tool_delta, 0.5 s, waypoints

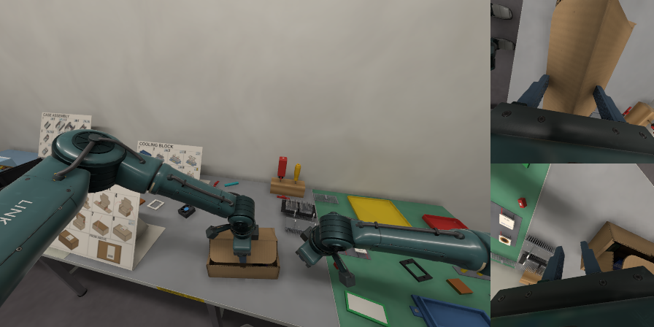R 195 502 303, 0 94 34, -82 19 -54, 30. L -5 500 329, 1 97 23, 3 -23 97, 79. Base. Camera 643, 0 50 86, 100 0 0

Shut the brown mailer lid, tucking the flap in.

R500500500 L500506510474501500476
